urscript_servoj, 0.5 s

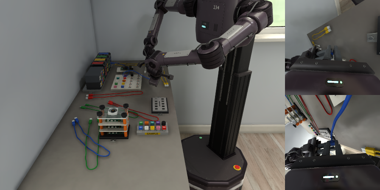R joints 68 88 -119 116 -8 23 -20, 351 -215 78, 28 77 -57, -64 -29 -71, 15. L joints 65 7 -95 75 -51 21 101, 344 -180 76, -45 -60 -66, 63 31 -71, 10. Torso joints 780. Base. Camera 989 882 640, -40 -79 -47, -88 47 -3
servoj([1.1875, 1.5353, -2.0770, 2.0285, -0.1366, 0.3993, -0.3483]) # right
rq_move(221) # right
servoj([1.1411, 0.1201, -1.6639, 1.3116, -0.8960, 0.3687, 1.7676]) # left
rq_move(232) # left
set_torso([0.780])
set_base([0.000, 0.000, 0.0000])

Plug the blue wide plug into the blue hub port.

servoj([1.1837, 1.5307, -2.0799, 2.0233, -0.1292, 0.4006, -0.3469]) # right
rq_move(255) # right
servoj([1.1739, 0.1689, -1.6729, 1.3649, -0.8909, 0.3894, 1.7870]) # left
rq_move(217) # left
set_torso([0.782])
set_base([0.000, 0.000, 0.0005])
